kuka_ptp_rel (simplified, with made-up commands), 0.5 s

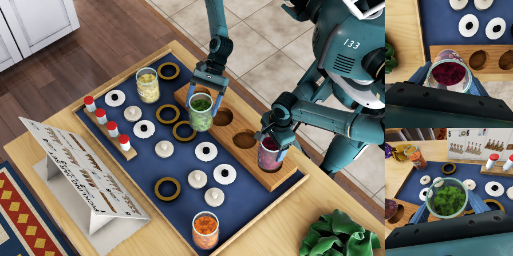R joints 98 52 -106 116 -128 40 53, 538 -118 171, 64 41 -65, 54 -84 0, 82. L joints 119 33 -119 111 -75 69 64, 432 121 164, 8 -1 -100, -11 -99 0, 81. Torso joints 364. Base. Camera 1039 682 1497, -28 -47 -84, -84 54 -2

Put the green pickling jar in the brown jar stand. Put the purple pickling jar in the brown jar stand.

R: PTP_REL {A1 0.47, A2 10.09, A3 -3.02, A4 12.96, A5 -0.55, A6 -3.86, A7 -6.60}
R: GRIP(69.0)
L: PTP_REL {A1 -0.48, A2 -0.63, A3 -0.48, A4 1.94, A5 -1.60, A6 -1.26, A7 1.82}
L: GRIP(69.0)
SET_torso({t1 1.8})
